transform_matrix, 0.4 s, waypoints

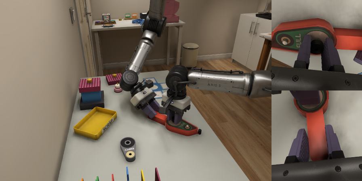R 148 -185 35, -3 80 -60, 100 3 0, 31. L 143 -95 43, 0 0 -100, -8 -100 0, 22. Base. Camera 703 209 519, -65 -58 -49, -65 76 -3
right matrix: -0.018 0.999 -0.026 0.148 0.598 0.032 0.801 -0.185 0.801 -0.001 -0.598 0.035; gripper: 0.031
left matrix: 0.997 -0.082 -0.004 0.143 -0.082 -0.997 -0.002 -0.095 -0.004 0.002 -1.000 0.043; gripper: 0.022
base: 0.000 0.000 0.000

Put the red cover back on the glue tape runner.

right matrix: -0.012 1.000 -0.018 0.148 0.594 0.022 0.804 -0.185 0.804 -0.001 -0.594 0.035; gripper: 0.000
left matrix: 0.833 -0.553 0.000 0.143 -0.553 -0.833 -0.006 -0.095 0.004 0.005 -1.000 0.044; gripper: 0.001
